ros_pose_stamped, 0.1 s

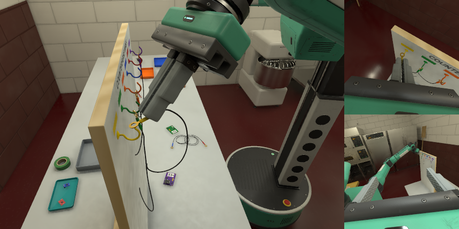R 348 -80 836, -1 100 -7, 100 1 -1, 110. L 557 860 577, 48 49 -73, 65 -76 -9, 3. Base. Camera 498 1070 727, 13 -79 -59, -99 -16 -1
right_pose: {position: {x: 0.3484, y: -0.0799, z: 0.8362}, orientation: {x: -0.517, y: -0.518, z: -0.479, w: 0.485}}
right_gripper: {position: 0.1100}
left_pose: {position: {x: 0.5567, y: 0.8603, z: 0.5771}, orientation: {x: -0.877, y: -0.307, z: -0.330, w: 0.166}}
left_gripper: {position: 0.0034}
base: {forward: 0.0000, left: 0.0000, turn_left: 0.000}

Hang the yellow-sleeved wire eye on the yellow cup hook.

right_pose: {position: {x: 0.3481, y: -0.0799, z: 0.8363}, orientation: {x: -0.517, y: -0.518, z: -0.479, w: 0.485}}
left_pose: {position: {x: 0.5563, y: 0.8608, z: 0.5724}, orientation: {x: -0.877, y: -0.307, z: -0.330, w: 0.166}}
left_gripper: {position: 0.0004}
base: {forward: 0.0000, left: 0.0001, turn_left: 0.000}
